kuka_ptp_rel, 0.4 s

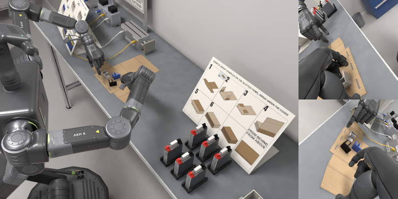R joints 87 2 -82 65 116 -68 -56, 449 157 56, -4 10 -99, -38 92 11, 44, tips 15 6 122, 15 86 121, 6 44 74, -10 40 66, -22 39 60. L joints 29 110 -42 119 144 -49 -76, 309 359 56, 4 -10 -99, -37 92 -10, 45, tips 15 -7 120, 15 -90 126, 6 -43 74, -10 -41 66, -21 -40 59. Torso joints 272. Base. Camera 324 -851 1055, 15 67 -72, 97 -23 0

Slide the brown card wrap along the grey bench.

R: PTP_REL {A1 -1.73, A2 -0.01, A3 -0.39, A4 -0.26, A5 -0.98, A6 0.82, A7 -1.01}
R: GRIP(35.0)
R: SET_thumb({thumb_x 0.2, thumb_y 5.2, thumb_z -2.6})
R: SET_index({index_x 0.3, index_y -2.6, index_z -0.2})
L: PTP_REL {A1 -0.34, A2 -1.27, A3 -1.98, A4 -0.22, A5 -1.07, A6 1.54, A7 -1.17}
L: GRIP(35.5)
L: SET_thumb({thumb_x 0.2, thumb_y -1.6, thumb_z -2.7})
L: SET_index({index_x 0.5, index_y 7.7, index_z -10.4})
